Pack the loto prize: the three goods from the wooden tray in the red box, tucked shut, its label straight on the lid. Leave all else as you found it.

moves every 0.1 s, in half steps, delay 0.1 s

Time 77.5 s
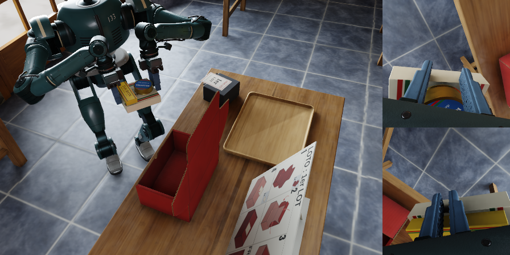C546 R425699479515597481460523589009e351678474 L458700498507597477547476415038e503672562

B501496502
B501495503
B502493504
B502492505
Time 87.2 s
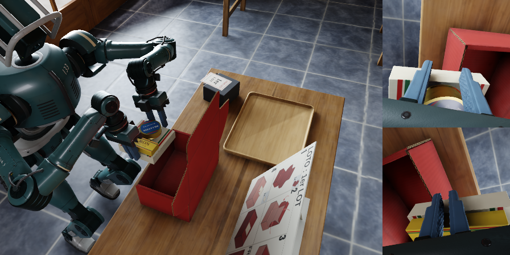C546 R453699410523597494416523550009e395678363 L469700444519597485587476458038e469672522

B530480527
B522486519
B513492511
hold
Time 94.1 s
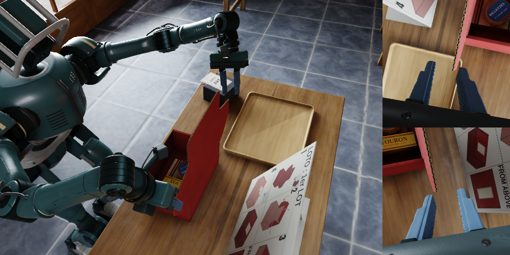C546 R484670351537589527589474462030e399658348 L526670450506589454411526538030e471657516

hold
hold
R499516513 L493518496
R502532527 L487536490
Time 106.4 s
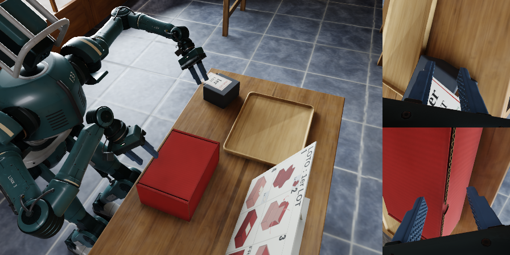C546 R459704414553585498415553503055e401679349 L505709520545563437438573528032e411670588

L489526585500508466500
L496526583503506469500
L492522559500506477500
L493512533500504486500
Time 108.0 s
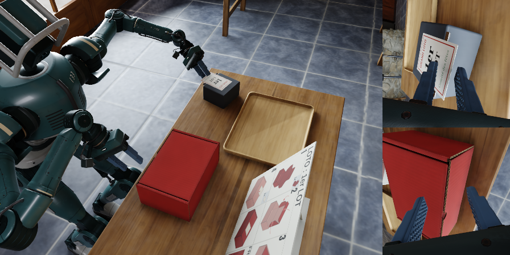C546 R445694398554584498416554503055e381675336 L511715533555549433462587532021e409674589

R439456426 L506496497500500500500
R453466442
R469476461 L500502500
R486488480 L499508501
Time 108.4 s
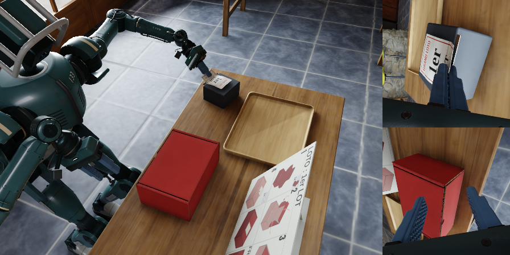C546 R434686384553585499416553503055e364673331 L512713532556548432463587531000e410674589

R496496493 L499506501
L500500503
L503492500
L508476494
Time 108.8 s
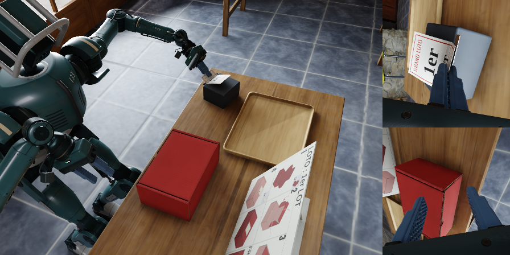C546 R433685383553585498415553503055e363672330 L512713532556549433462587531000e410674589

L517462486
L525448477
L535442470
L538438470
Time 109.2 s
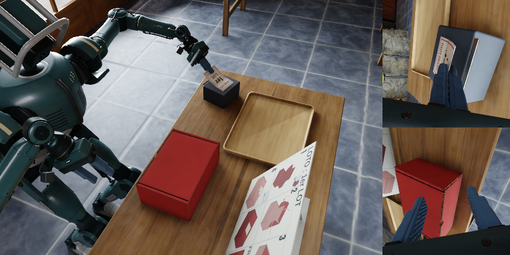C546 R433685383553585498415553503055e363672330 L516704528555549433461587531000e415672587

L535434473
L521422476
L503416475500498500500
L483440446500496500500
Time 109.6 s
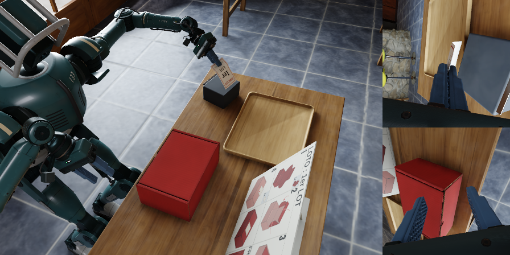C546 R433685383553585498415553503055e363672330 L522690523555549433461587531000e422672585

L468474415500494500500
L461496397500494500500
L460500393500494500500
L460500393500494500500
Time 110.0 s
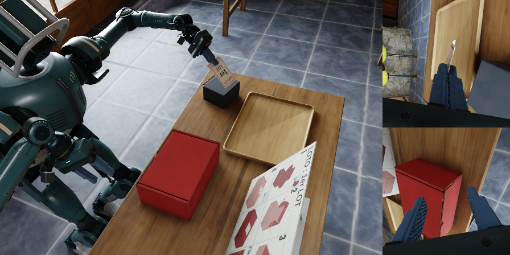C546 R433685383553585498415553503055e363672330 L516684506558549435460587530000e425671584

L460502393500492500500
L460502396499492501500
L460502396499492501500
L460502396500492500500
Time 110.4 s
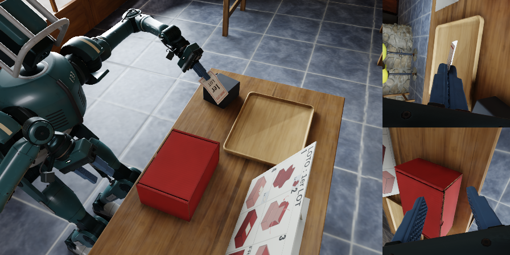C546 R433685383553585498415553503055e363672330 L507684483561549438458587528000e436671579

Re501500499 L460502393500494500500e580488441
L461502394500494500500e581482431
Re497496500 L462500396500492500500e586484416
L461504397500492500500e583490405
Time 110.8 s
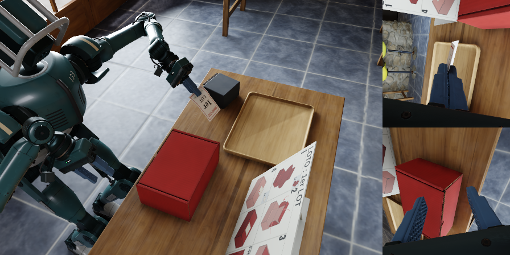C546 R433685383553585498415553503055e363673330 L499685461564550441457586526000e453669564

L461500394499492499500
L460502393500492500500
L461500394500494500500
L460502396500494500500
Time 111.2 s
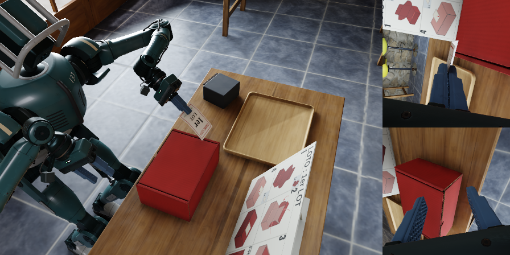C546 R433685383553585498415553503055e363672330 L490685439567549445456587524000e468667539

L460502396500494500500
R500500500 L462502398500494500500e519486367
L464500406500494500500e507484378
L471500427500494500500e501488408
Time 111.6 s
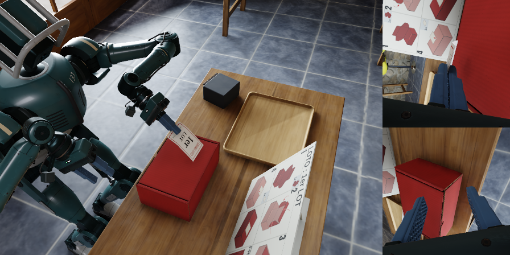C546 R433685383553585498415553503055e363672330 L482685417570549448455587522000e472665512

L480500449
L490500473
hold
hold
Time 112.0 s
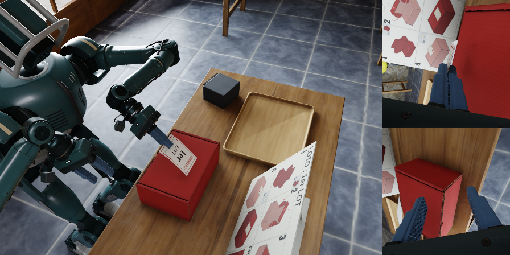C546 R433685383553585498415553503055e363672330 L478685408571550450454586521000e472664503

hold
L506516497
L510530493
L507540496
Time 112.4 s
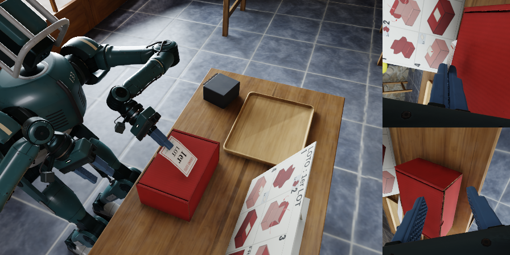C546 R433685383553585498415553503055e363672330 L479688407571550450454586521000e472665503

L497538500
L487542504
L482542507
L483540506
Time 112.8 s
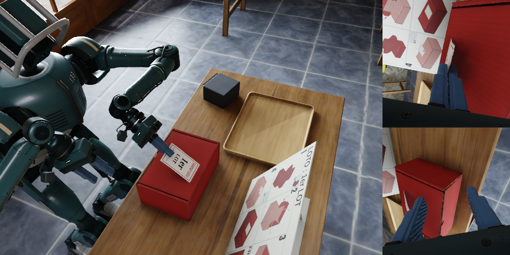C546 R433685383553585498415553503055e363672330 L477697408571549450454587521000e472670503

L486538506
L489536506
L492532506500498500512
L496518501
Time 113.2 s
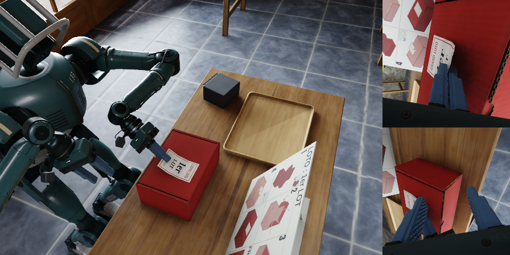C546 R433685383553585498415553503055e363672330 L475704409571549450454587520000e472674503

L500504500
hold
L501498499
L501496499
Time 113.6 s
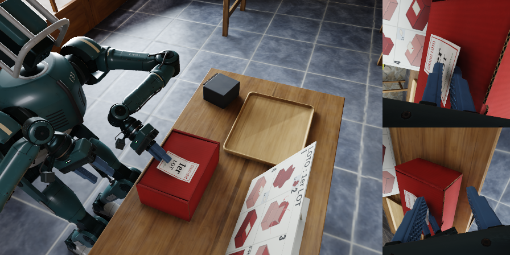C546 R433685383553585498415553503055e363672330 L475704409571549450454587520012e472674503

L499492501
L486486506
L475482512
L466478514
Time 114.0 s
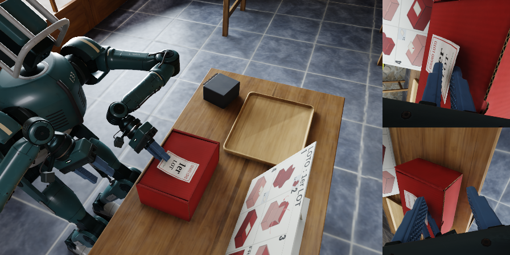C546 R433685383553585498415553503055e363672330 L472702410571549450454587520012e472673502

L469478514
L480486509
hold
hold
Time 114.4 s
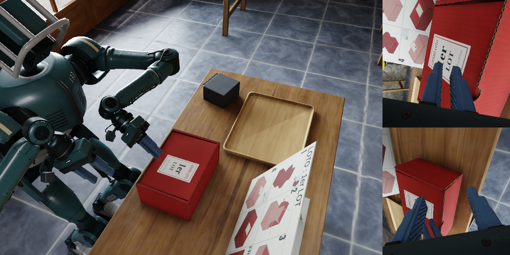C546 R433685383553585498415553503055e363672330 L468699412571549450454587520012e472672502

L500500500
L501498499
L511496494506502506500
L524492487514502511500
L542488480521504518500
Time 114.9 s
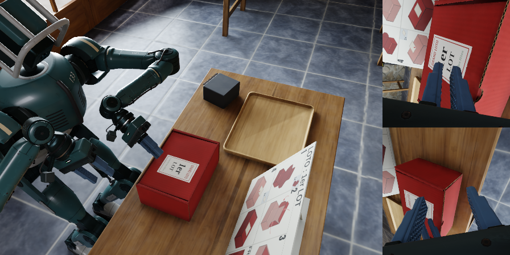C546 R433685383553585498415553503055e363672330 L470698411569554452451584524012e472670502

L556486474527504521500
L570492468523504520500
L577502464514504514500
L578516467507502507500
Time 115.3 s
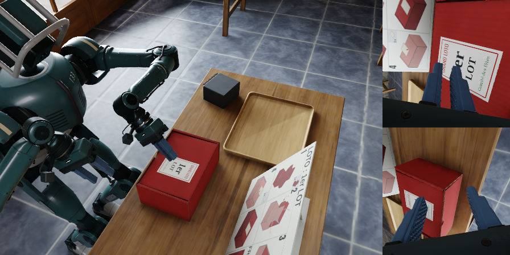C546 R433685383553585498415553503055e363672330 L484697404560570460442572538012e471667499

L568524471
L544530481
L523532491
L508536497
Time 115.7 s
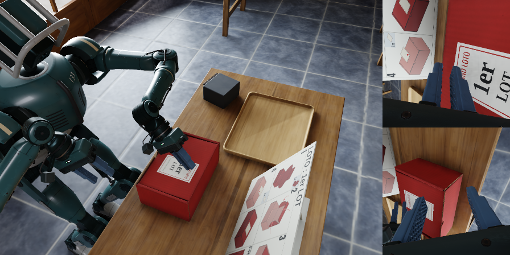C546 R433685383553585498415553503055e363672330 L494702400559571461441571539012e471670496

L501538499
L500528500
L500524500
L500504500
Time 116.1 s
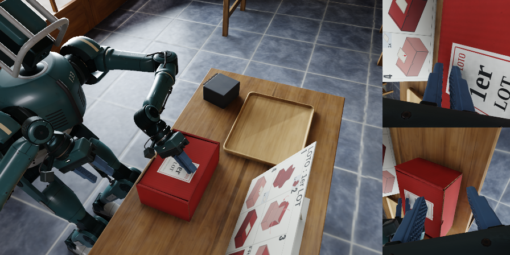C546 R432685383553585498415553503055e363672330 L494705400560569460442572538010e471671497

L496486501
L476486510
L456496519
L465518516
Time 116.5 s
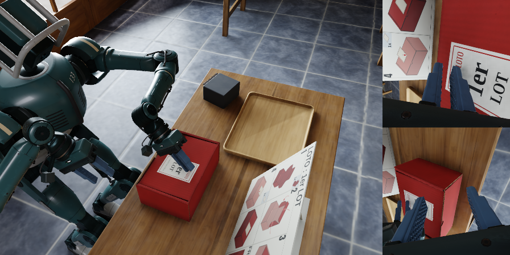C546 R433685383553585498415553503055e363672330 L490703402559570460442571539012e471670498

L487534507
L500528500
hold
L501504499
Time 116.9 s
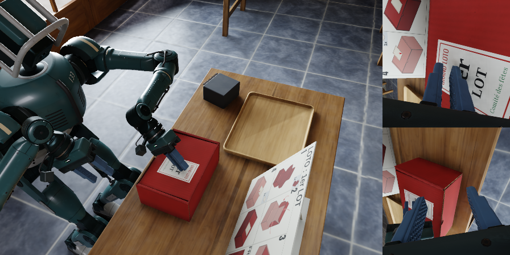C546 R432685383553585498415553503055e363672330 L488705403560569460442572538011e471671498

L497486503
L476484510
L459494519
L466518514
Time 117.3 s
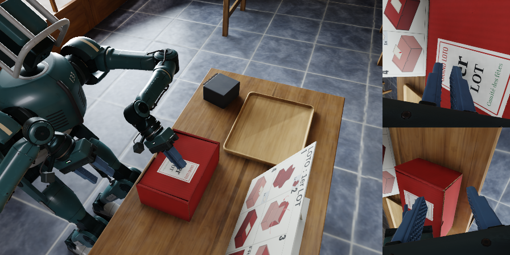C546 R433685383553585498415553503055e363672330 L484703405559570460442571539012e471670499

L489536506
L500528500
L501522499
L501502499
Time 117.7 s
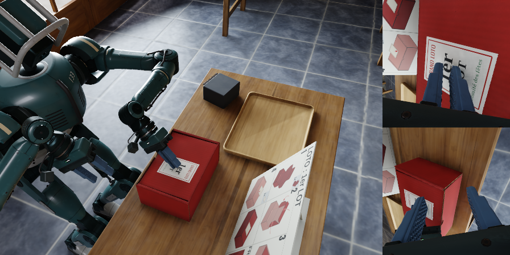C546 R432685383553585498415553503055e363672330 L482705406560569460442572538011e472671500

L497484500
L476482510
L458492517
L468520516
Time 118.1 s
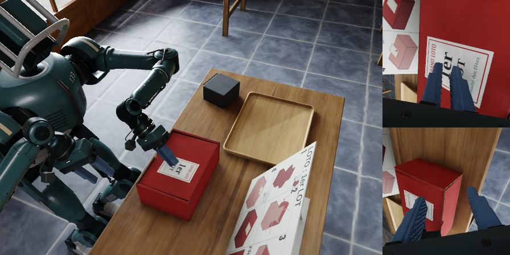C546 R433685383553585498415553503055e363672330 L477703407559570460442571539012e472670500

L487538507
L500530500
L501520499
L501502499
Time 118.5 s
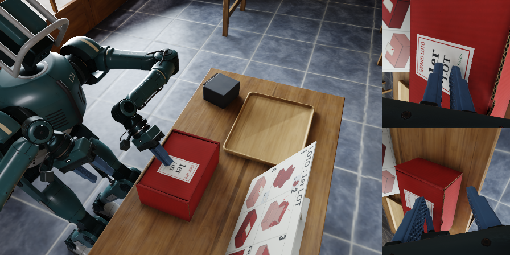C546 R432685383553585498415553503055e363672330 L476706408560569460442572538011e472671500

L500478500e499474499
L496460501e499470499
L489446506500500500538
L478438523
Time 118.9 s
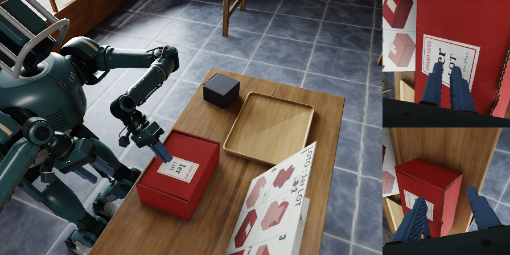C546 R433685383553585498415553503055e363672330 L475699409559570460441571539018e471666500

L468432541
L459430558
L458440563
L465454553
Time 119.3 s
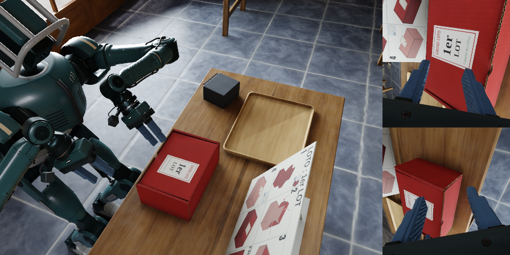C546 R433685383553585498415553503055e363672330 L467685419559570460441571539050e471659506

L478470537
L487486518
L496496507
hold
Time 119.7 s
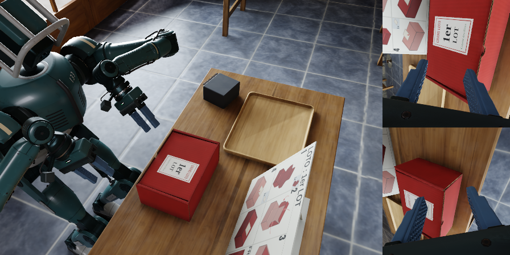C546 R433685383553585498415553503055e363672330 L464681424559570460441571539050e471657509

hold
hold
hold
hold
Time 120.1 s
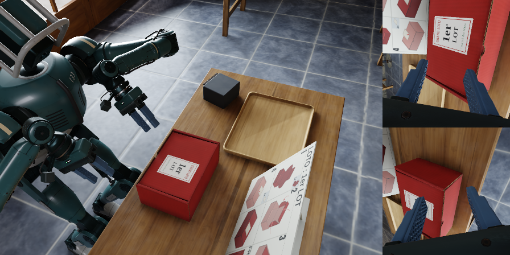C546 R433685383553585498415553503055e363672330 L464681424559571461441571539050e471657509

hold
hold
hold
hold
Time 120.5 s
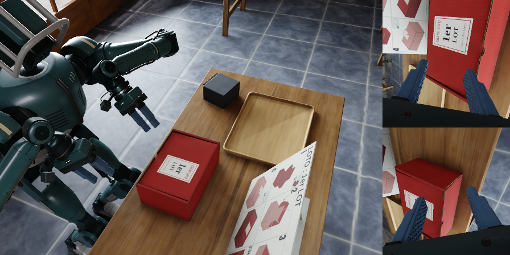C546 R433685383553585498415553503055e363672330 L464681424559571461441571539050e471657509

done
